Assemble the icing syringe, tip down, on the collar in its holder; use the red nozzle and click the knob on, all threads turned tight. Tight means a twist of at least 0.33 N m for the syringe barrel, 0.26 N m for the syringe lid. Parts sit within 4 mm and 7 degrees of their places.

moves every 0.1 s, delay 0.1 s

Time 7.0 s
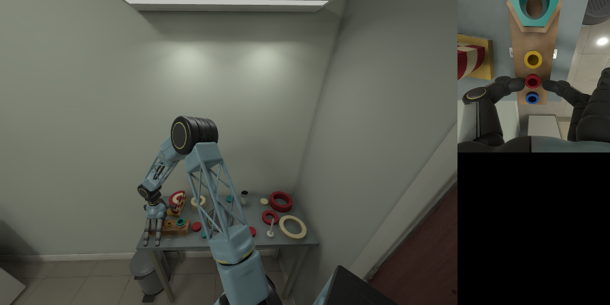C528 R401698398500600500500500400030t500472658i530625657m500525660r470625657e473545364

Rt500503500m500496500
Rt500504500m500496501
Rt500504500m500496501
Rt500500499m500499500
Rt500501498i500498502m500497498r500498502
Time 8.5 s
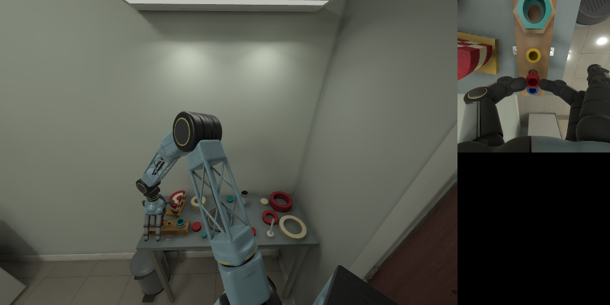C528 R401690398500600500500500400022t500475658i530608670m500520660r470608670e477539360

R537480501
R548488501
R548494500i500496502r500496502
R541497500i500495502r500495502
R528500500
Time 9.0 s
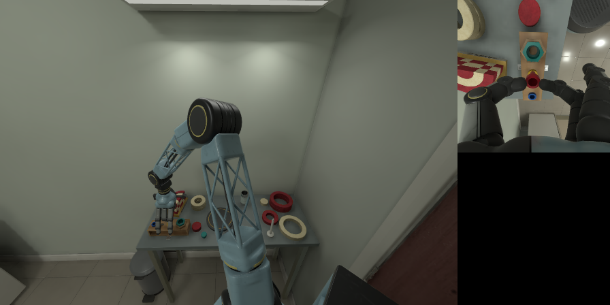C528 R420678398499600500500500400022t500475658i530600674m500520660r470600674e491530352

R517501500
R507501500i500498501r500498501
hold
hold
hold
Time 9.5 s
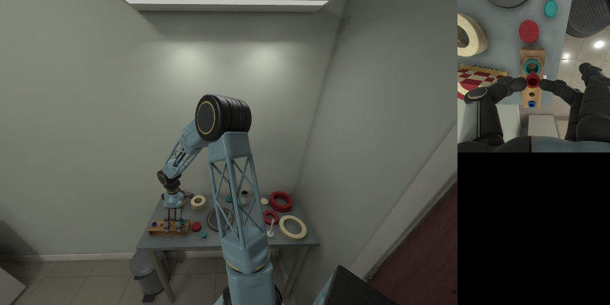C528 R428678398499600500500500400022t500475658i530595676m500520660r470595676e496527350

hold
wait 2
R501506501
R501514502
R500524502
R500528501
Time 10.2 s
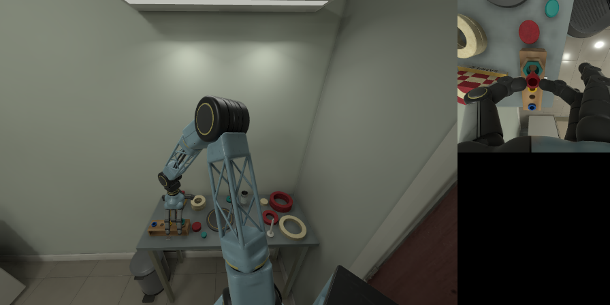C528 R428682399500600500500500400022t500475658i530594677m500520660r470594677e495529352

R500524500
R500516500
R500511500
R501508500
hold
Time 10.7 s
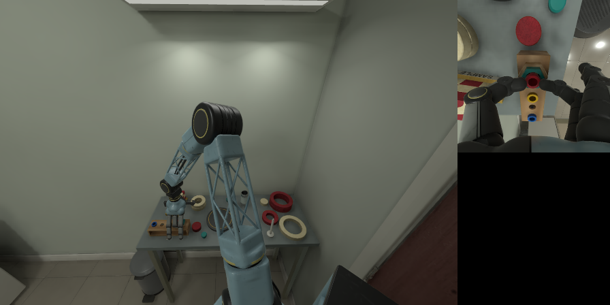C528 R429692399500600500500500400022t500475658i530594677m500520660r470594677e491534358

R500501500
hold
hold
R500499500t500503499m500495498
Rt500501500m500499500
Rt500499500m500501500
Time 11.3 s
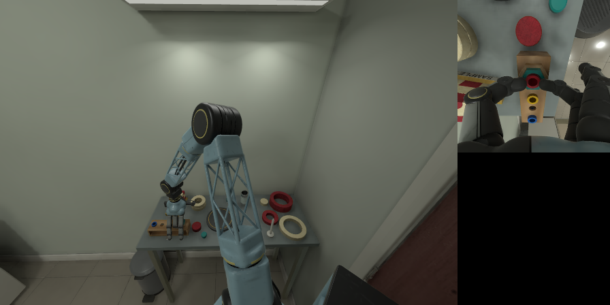C528 R429692399500600500500500400022t500475658i530594677m500520660r470594677e491534358

hold
Rt500498500m500502500
Rt500496500i500513494m500505500r500513494
Rt500493500i500519489m500508500r500519489
R500498500t500492500i500522486m500509500r500522486
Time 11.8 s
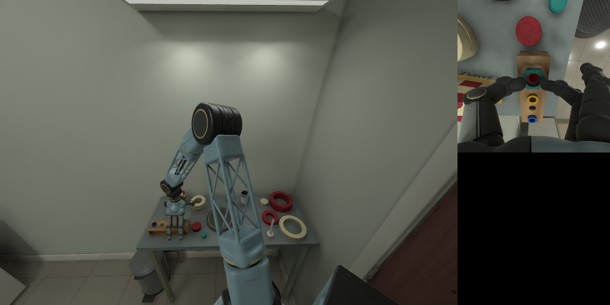C528 R429692399500600500500500400027t500472658i530601674m500523660r470601674e491534358

R500493500t500495500i500517487r500517487
R500488500i500512491r500512491
R500486500i500507494r500507494
R500488500i500504497r500504497
R500493500
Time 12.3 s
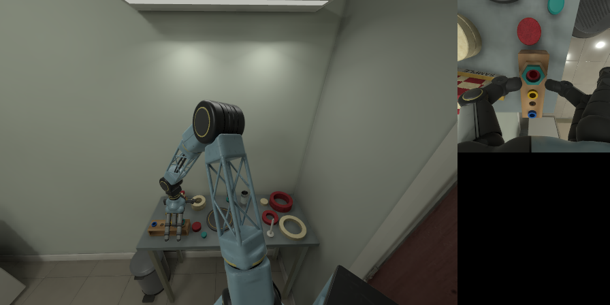C528 R429688399500600500500500400041t500466658i530623658m500531661r470623658e493532356

Ri500501499r500501499
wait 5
Rt500498502i500499501m500503502r500499501
Rt500487511i500491507m500515511r500491507
Rt500467519i500479515m500537519r500479515
Rt500450516i500471518m500545516r500471518
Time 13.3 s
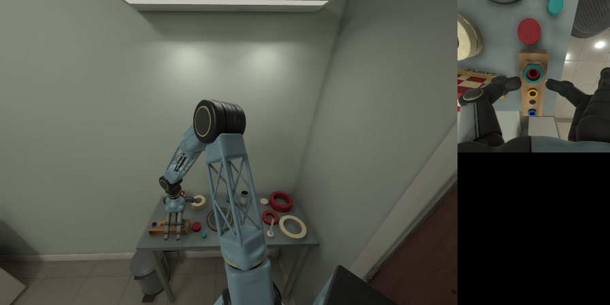C528 R429687399500600500500500400044t500465659i530624658m500533662r470624658e493531355

Rt500455507i500475514m500538506r500475514
Rm500520500
Rt500487497m500512498
Rm500508498
Rm500505499
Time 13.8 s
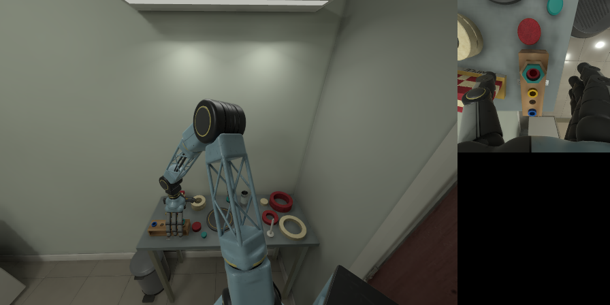C528 R429687399500600500500500400152t500410677i530592677m500586679r470592677e493531355

R501496500t500502500i500495501m500496500r500495501
R503490501t500506500i500492500m500491500r500492500
R511485506500502500500t500510500i500490500m500488500r500490500
R524483513499504500500t500511500i500490500m500489500r500490500
R538486520499506500500t500509500i500490500m500490500r500490500
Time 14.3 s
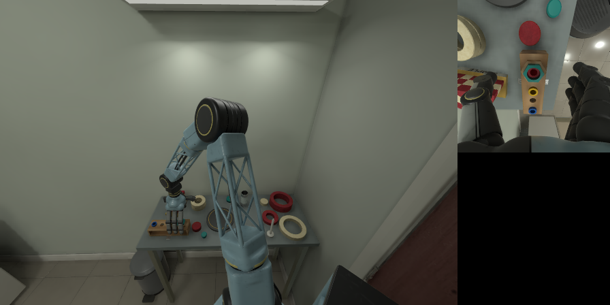C528 R430683400500600500499500400143t500414676i530583678m500581678r470583678e495530353

R549492525499507500500t500507500i500489500m500490500r500489500
R554496528500508500500t500506500i500489500m500489500r500489500
R555497529500508500500t500506500i500489500m500489500r500489500
R555496529500508500500t500507499i500489500m500489500r500489500
R555496529499508500500t500508499i500489500m500489500r500489500
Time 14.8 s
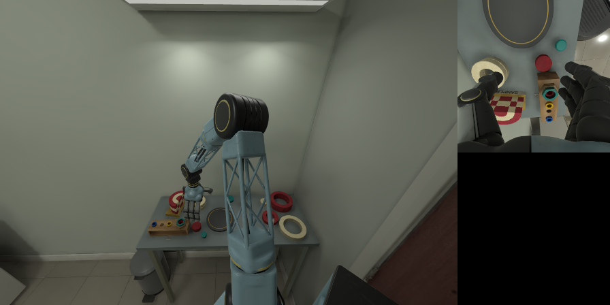C528 R455679413499600499486499401115t500426677i530567678m500564678r470567678e509527351

R555497529499509500500t500509499i500489500m500488500r500489500
R556497529500509499500t500509500i500488500m500488500r500488500
R555497529500508499500t500510500i500489500m500495500r500489500
R554497529500508500500t500510500i500495500m500496500r500495500
R555497530500508500500t500511500i500497500m500498500r500497500
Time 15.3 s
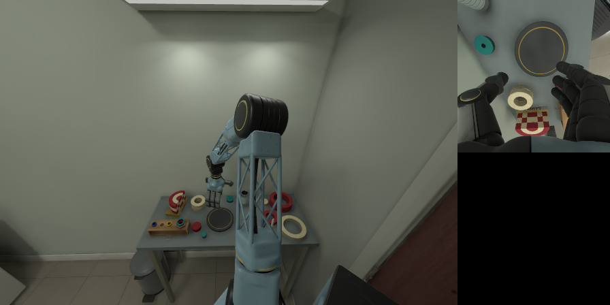C528 R483677428499600498472498404088t500437676i530550678m500549678r470550678e522528353

R556496529500508499500t500510500
R555496528500508499500t500500499i500498500m500498500r500498500
R554497528500508500500t500502500i500496500m500496500r500496500
R550497526500508500500t500502500i500499500m500499500r500499500
R543497522500507500500t500501500
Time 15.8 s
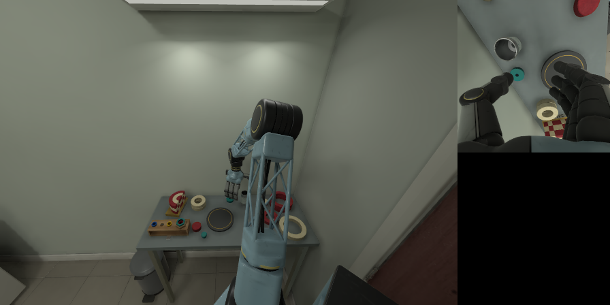C528 R512675443498600498458497409076t500446676i530546678m500546678r470546678e534533357

R531497517500505499500t500505500i500499500m500499500r500499500
R521499511500503499500t500501500i500501500m500501500r500501500
R511500506
R504500502t500502500
R500499500
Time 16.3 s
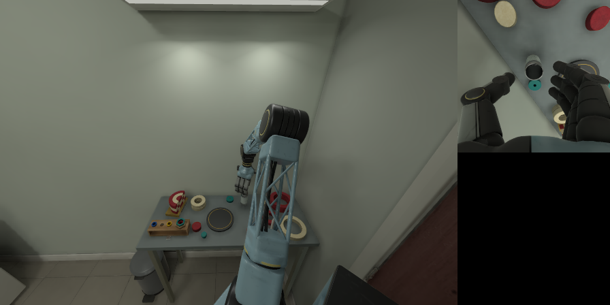C528 R527674451498600497451496413072t500450676i530545678m500545678r470545678e540536360

hold
hold
hold
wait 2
R500506500
R499513500
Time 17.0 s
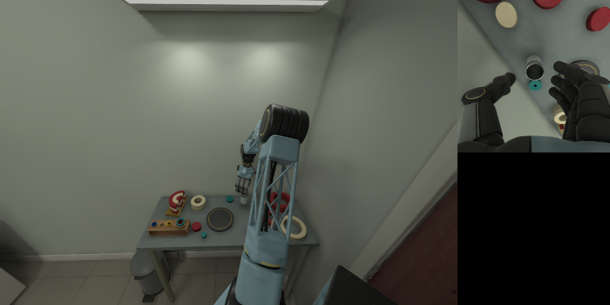C528 R528674451499600497451497413071t500451676i530546678m500546678r470546678e540536360

R499524500501500500500
R499532500
R500531500
R500525500t500502500i500498500m500498500r500498500
R500517500t500505500i500495500m500495500r500495500
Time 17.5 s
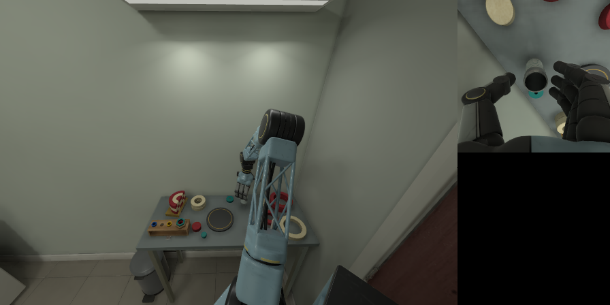C528 R527688451499600498451497413071t500451676i530546678m500546678r470546678e540541366

R500511499t500509500i500491500m500491500r500491500
Rt500511500i500489500m500489500r500489500
R499501500t500512500i500488500m500488500r500488500
R499499500t500512500i500488500m500488500r500488500
Rt500510500i500494500m500494500r500495500
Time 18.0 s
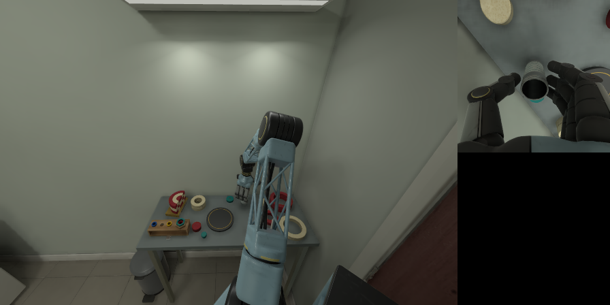C528 R527692451499600498451498413047t500463676i530533678m500533678r470533678e541543368

Rt500499500i500495500m500500499r500495500
Rt500504498i500499499m500495498r500498499
Rt500510496i500496498m500490497r500496498
Rt500516496i500494498m500489498r500494498
Rt500514496
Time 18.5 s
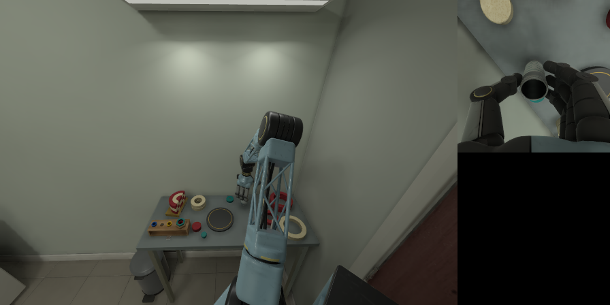C528 R527692451499600498451498413042t500468675i530526677m500532678r470526677e541543368

Rt500513497i500496499m500486497r500496499
Rt500512497i500497500m500483496r500497500
Rm500482496r500497500
R500499500i500498500
R500494500
R498487499500498500500
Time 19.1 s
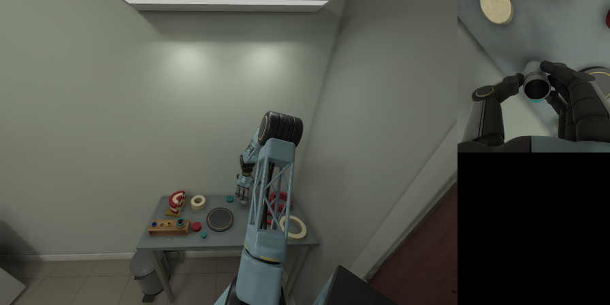C528 R527691451499600498451498413041t500471675i530520676m500535679r470519676e541543368

R492477495500493500500t500509498m500484497
R483472490500486500500m500485496r500501500
R471474483500481500500t500508498i500501500
R460482477499477500500t500507498r500502500
R452487474500475500500m500486497
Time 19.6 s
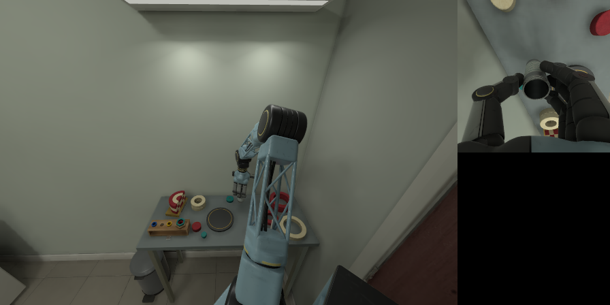C528 R518680446499600498471498404041t500470675i530520676m500535679r470520676e539537362

R449490473500475500500i500501500m500485496
R449490471499474500500t500508498m500483496
R449491471499474500500
R449491471499474501500t500509498i500499500r500499500
R448491471500474501500e500497496
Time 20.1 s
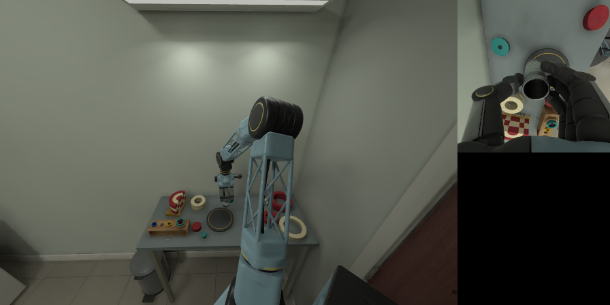C528 R492675431501600498517498401041t500470676i530521676m500534679r470521676e531530355

R448491471499475501500e512503502
R450492472499475501500e518509509
R449491472499474501500e519514514
R448491472500474500500e516517519
R449491472500474500500t500508498i500501500m500485496r500501500e511519522
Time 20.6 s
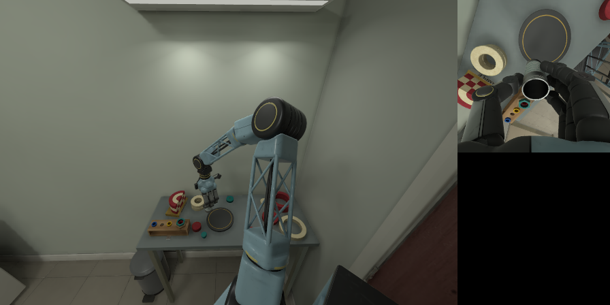C528 R468671418501600498556498417041t500469676i530520676m500534679r470520676e535532356

R449492472499474501500e509525529
R449492472499475501500e503526530
R451494473499476501500e496526531
R457496476500479501500e492525529
R465497480500483501500e489519522
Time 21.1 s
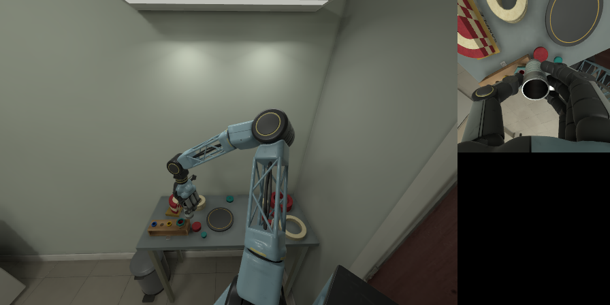C528 R439666402502600499589498455041t500469676i530521676m500534679r470521676e537544370

R477498487499489500500e491514515
R485499492499493500500e495512511
R493500497e500508507
R499500499500499501500e502503503
hold
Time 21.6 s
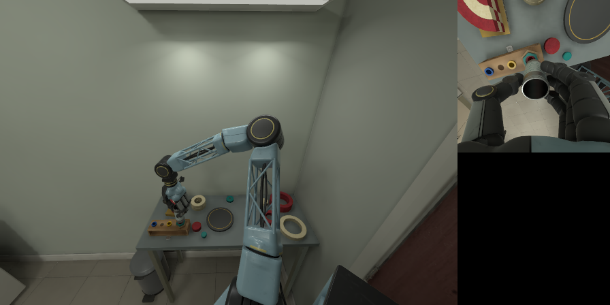C529 R430666397502600499595498469041t500469676i530521676m500534679r470521676e533551377

hold
hold
hold
hold
R497503503
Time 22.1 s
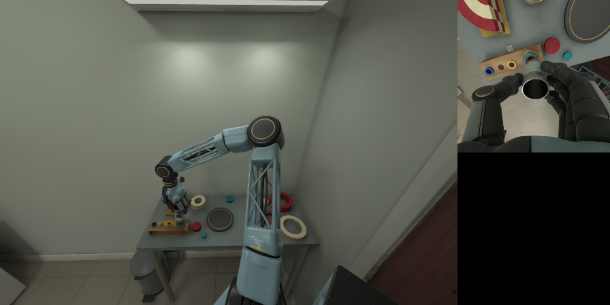C528 R430666397501600499595498469041t500469676i530521676m500534679r470521676e534551378

R495507506501500499500
R495511507
R497512505t500509498m500484496
R499510502
R499507501
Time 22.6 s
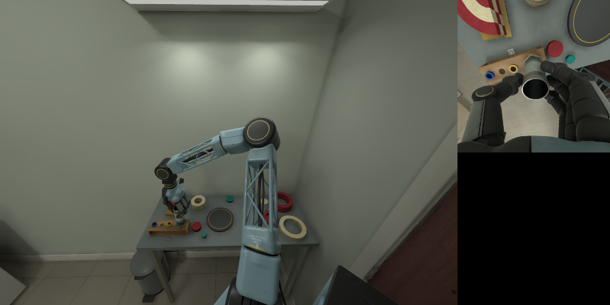C528 R428671399503600499595497469041t500469676i530521676m500534679r470521676e531553380

R499506500
R500505500
Rt500508498m500486496
hold
hold
R501504500500513500500t500508498m500483496r500499500
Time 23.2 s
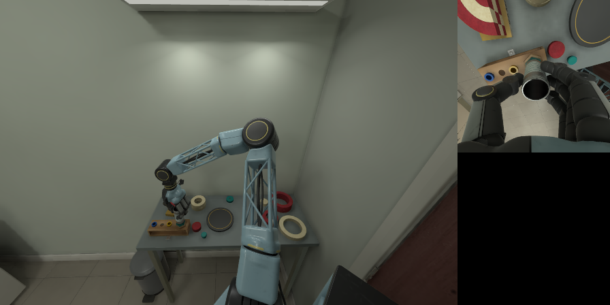C528 R428672400502600500595498469041t500470676i530521676m500534679r470521676e530554381

R501503501500527500500t500509498i500499500
R501503501500540500500
R501503501500547500500m500483496e488483486
R501502501500550500500
R501502501500550500500
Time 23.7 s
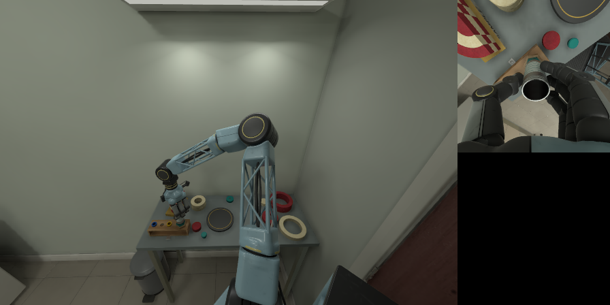C528 R428672400502600499568498427041t500470676i530520676m500534678r470520676e526548376

R501502500500551500500m500484497
R501502500500552500500
R501502500500553500500
R501502500501553500500e483483480
R501502500501553500500
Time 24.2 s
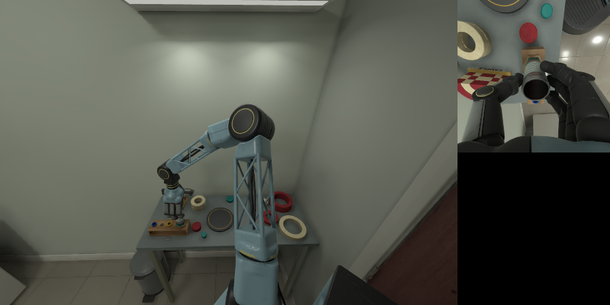C528 R428673400500600497483497401041t500470676i530520676m500534678r470520676e517538366

R501502499500552500500
R501501499500551500500t500508498i500501500m500485497
R501501499500551500500
R501501499501551500500
R500501499501551500500m500484496r500501500
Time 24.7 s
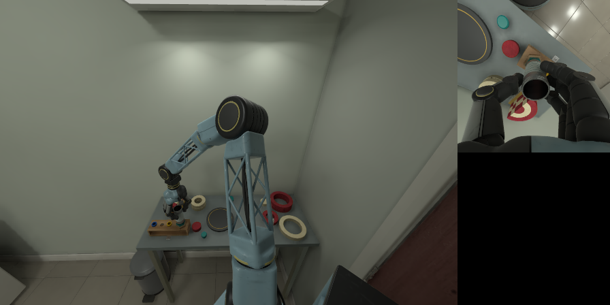C528 R429673400498600499411497454041t500469676i530520676m500534679r470520676e508530356

R500501499500550500500
R500501499500549500500e484494487
R500501499500548500500
R500501499500548500500t500510497i500499500m500484496r500499500
R500501499500548500500
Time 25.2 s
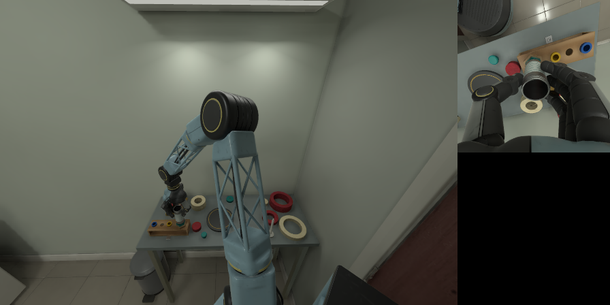C528 R429673399497600501409497541041t500469676i530521676m500533678r470521676e499525347

R499501499500548499500
R499501500500548499500
R499501499500548500500
R499501500501548500500
R499501500501548500500e487500492
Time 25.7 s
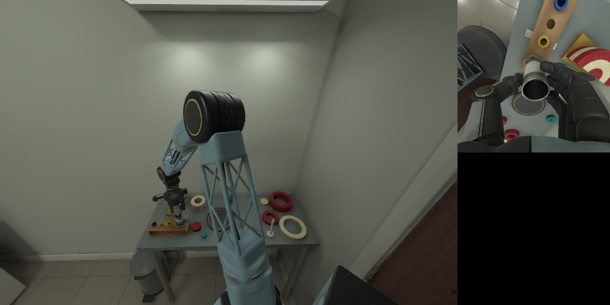C528 R429673399499600502472498596041t500469676i530520676m500533678r470520676e490523340

R499501500500548500500
R500501500500548500500
R499501501500548499500
R499501501500548499500
R499501501500548500500
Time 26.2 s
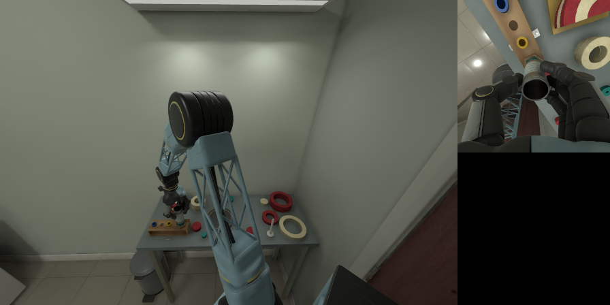C528 R428673399501600502555498583041t500469676i530520676m500533678r470520676e483523336

R500501501501548500500
R499501501501549500500
R499501501500549500500
R500501501500550500500e489502496
R500501501500550500500
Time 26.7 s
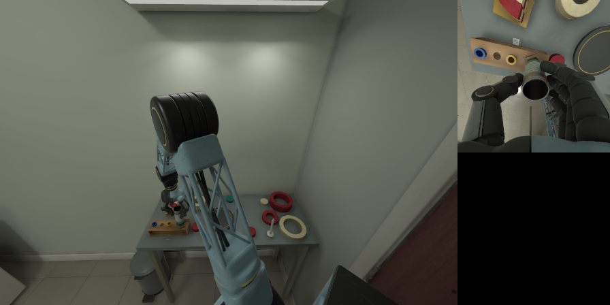C528 R428673399502600500599498510041t500469676i530520676m500533678r470520676e475523331

R501501501500550500500
R500501501500549500500
R500501501500540500500
R500501501500526500500
R500500501500517500500
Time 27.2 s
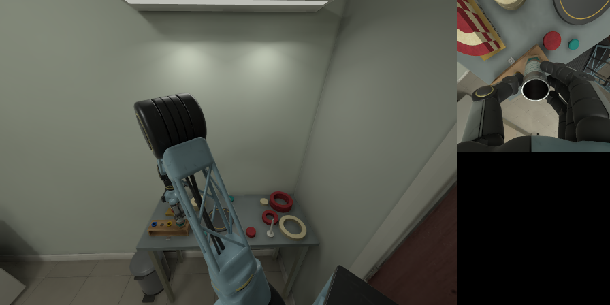C528 R428673400501600498573498432041t500469676i530520676m500533678r470520676e470524328

R500500500500513500500
R500501500500512499500e489503493
R500501500500513500500e479505487
R500501500500513500500e473506482
R500501500500513500500e471508481
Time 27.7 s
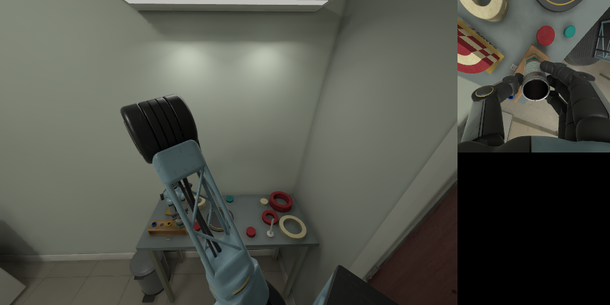C528 R428673400501600498552497415041t500469676i530520676m500533678r470520676e464525325

R500501501500513500500e470510481
R500501500500514500500e467512479
R500501500500515499500e462516477
R500501500500516499500e457521474
R500501500501516500500e454526473
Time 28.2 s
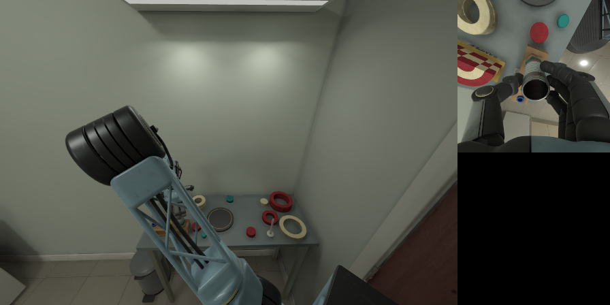C528 R428673400500600497529497404041t500469676i530520676m500533678r470520676e448531315

R500500500501512500500e464523479
R500500501500506500500
hold
hold
hold
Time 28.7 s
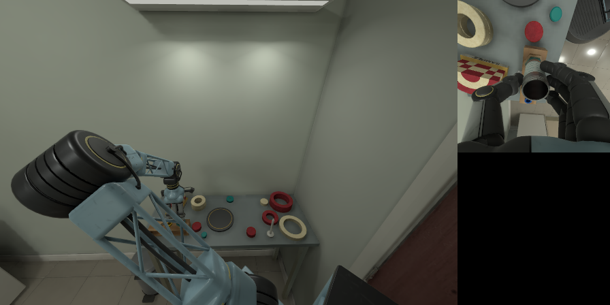C528 R428673400500600497512497401041t500469676i530520676m500533678r470520676e435539307

R500501500t500507498m500487497e495503497
R500501500500499500500t500502499m500496499e493505495
Rt500499500m500501500
Ri500501500r500501500
Rt500499500i500502500r500502500
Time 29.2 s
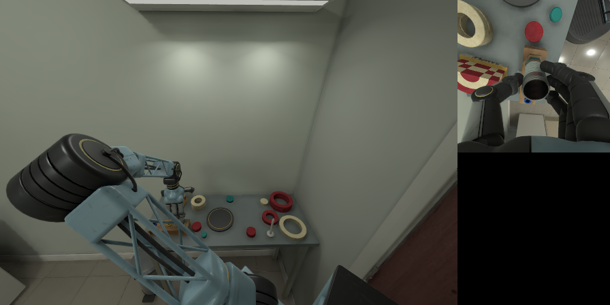C528 R428673400500600497513497401043t500468676i530520676m500535678r470520676e433540306

Rt500499500m500501500
R500500500t500497500i500504500m500502500r500504500
R500500500501498500500t500492500i500510501m500506500r500510501
R500498500502487500500t500490500i500516501m500509499r500516501e500499496
R499497500502474500500t500488500i500518501m500510499r500517501e511491500
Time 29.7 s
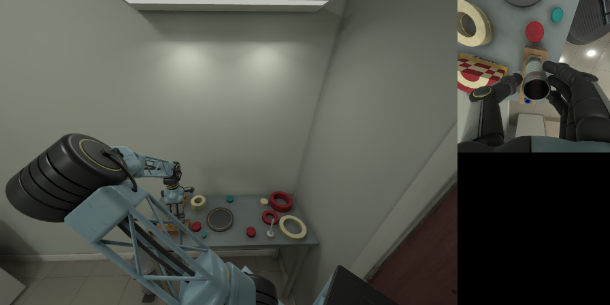C528 R428673400500600498514498401049t500465676i530525676m500538678r470525676e433540306

R498498500501461500500t500490500i500515501m500509500r500515501
R499499500501453501500t500494500m500504500
R500499499500449501500m500501500
R499499498500448500500i500502500m500498500
R500500498500449500500m500498500
